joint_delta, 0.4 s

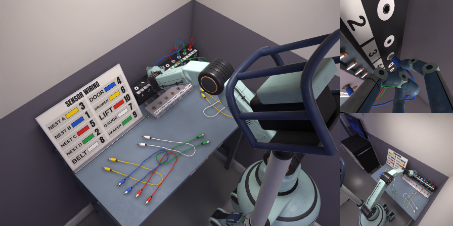R joints -6 47 79 -86 35 117, 732 -68 110, 62 -51 -60, 44 -40 80, 25, tips 0 28 102, 7 14 144, -10 15 144. Torso joints 287. Base. Camera -89 673 1240, 41 -43 -80, -72 -70 0

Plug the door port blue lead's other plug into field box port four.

R504491491540496453485t500500500i488487492m511490495 B500500500
